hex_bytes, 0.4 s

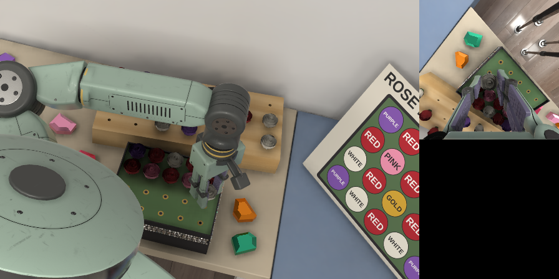R 149 1131 730, 0 100 0, -83 0 -56, 31. Base. Camera 1261, 11 79 60, 99 -13 0

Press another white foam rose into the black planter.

7FE7FE940800800800CE9800800800
